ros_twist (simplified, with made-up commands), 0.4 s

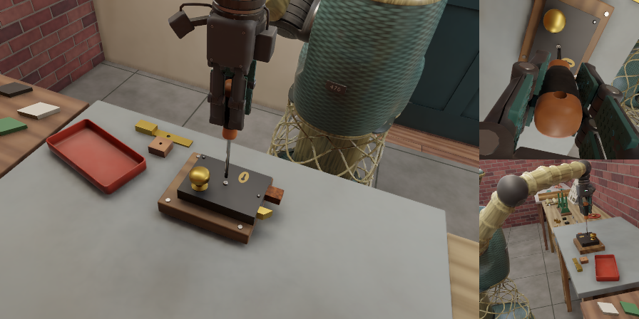R 732 -56 229, 0 0 -100, -97 -23 0, 30. Camera 1107 143 540, -65 -30 -70, -49 87 8

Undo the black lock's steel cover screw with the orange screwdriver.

twist: {linear: {x: 0.000, y: -0.002, z: 0.000}, angular: {x: 0.01, y: 0.01, z: -2.12}}
gripper: {position: 0.001}
